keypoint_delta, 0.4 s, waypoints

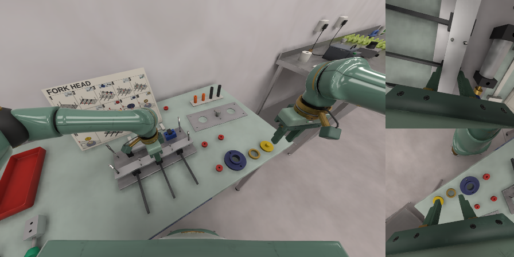R 299 345 256, 0 100 0, -99 0 -14, 43. L -158 497 283, -1 100 -1, -49 1 87, 38. Base. Head 0 49. Camera 555, 0 75 66, 100 0 0

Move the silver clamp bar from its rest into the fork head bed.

R499500499 L501508499517500468480501533 B500500500
